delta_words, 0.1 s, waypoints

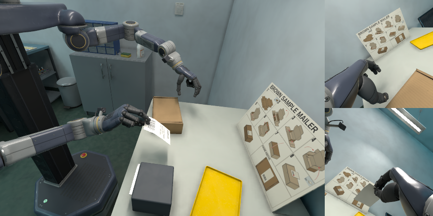R -36 351 427, 95 32 -3, 32 -95 -2, 0, tips 15 42 124, 23 52 126, 7 52 125, -10 43 56, -22 42 51. L 147 377 694, 6 97 -24, -94 14 32, 64, tips 15 -8 125, 24 -86 125, 7 -87 125, -10 -40 66, -22 -39 59. Base. Camera 1319, 3 56 83, 100 -6 0

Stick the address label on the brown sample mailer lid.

R right 36 up 4 away 60 tipaway 0t501513495i498491496m499493497r500500500l501499500 L right 1 tipaway 0 close 1t500500500m500500500r500500500l500500500 B500500500
